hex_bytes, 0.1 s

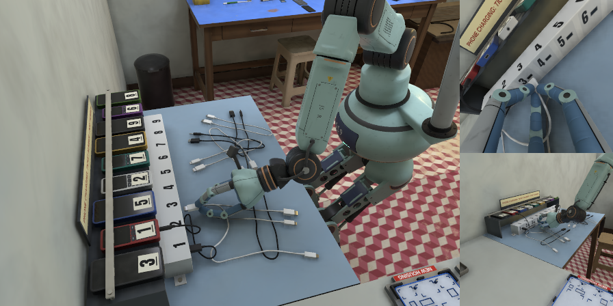R -65 635 534, -91 40 -13, 34 88 35, 5, tips 0 -12 147, 9 4 147, -9 4 147. Base. Camera 672, 0 66 75, 100 0 0

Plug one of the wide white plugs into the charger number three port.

8067F88187EF8007F5FFF800800800800800800800800800800800800
